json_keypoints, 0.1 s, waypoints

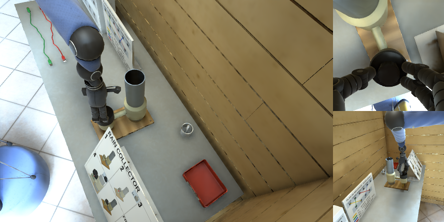R 487 -636 187, 0 0 -100, -86 -52 0, 47, tips 0 -35 176, 15 34 178, -15 34 178. Base. Camera 178 -982 971, 49 12 -87, 43 -89 12
{"arm": {"points": [487.1, -635.9, 307.3, 516.0, -619.2, 187.2, 458.6, -653.7, 187.3], "thumb": [0.0, -35.5, 176.3], "index": [15.2, 34.0, 177.8], "middle": [-15.2, 34.0, 177.8]}, "base": [0.0, 0.0, 0.000]}

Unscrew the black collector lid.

{"arm": {"points": [487.7, -636.6, 307.8, 520.2, -644.6, 187.8, 455.1, -629.4, 187.8], "index": [15.2, 33.3, 177.7], "middle": [-15.2, 33.4, 177.7]}, "base": [-0.1, 0.1, 0.000]}
